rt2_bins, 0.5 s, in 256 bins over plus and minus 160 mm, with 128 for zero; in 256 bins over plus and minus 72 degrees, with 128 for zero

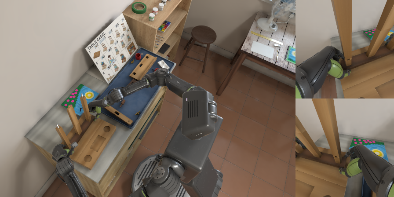R 584 52 63, -3 61 -79, 100 4 0, 22, tips 16 23 124, 15 74 126, 7 45 63, -10 43 56, -22 42 51. L 570 274 64, 3 -49 -87, -100 -5 0, 22, tips 16 -22 124, 15 -73 125, 6 -45 63, -10 -43 56, -22 -41 51. Base. Camera 84 483 1276, 19 -51 -84, -87 -49 10

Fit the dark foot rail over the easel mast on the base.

0 129 109 142 128 128 128 160 128 119 128 128 137 128 128 126 134 128 126 132 128 127 132 127 147 142 128 128 128 160 127 137 128 128 119 128 128 128 133 128 129 132 128 129 132 128 128 128
